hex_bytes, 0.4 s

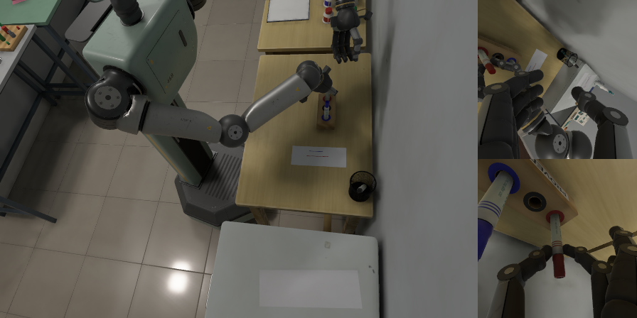R 141 1057 813, 35 87 36, -67 -4 74, 11, tips 0 -15 144, 23 78 145, 0 14 146, -23 84 143. L 202 874 789, 5 69 -72, 37 -68 -63, 40, tips 0 30 145, 23 -28 147, 0 -28 147, -23 -28 147. Base. Camera 1180, -17 88 45, 98 19 0

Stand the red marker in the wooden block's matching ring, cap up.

7F38077F6800800800E5380075184180080080080090D8798007BF837800800800800800800AE7800800800800800800800800800800800800800800800
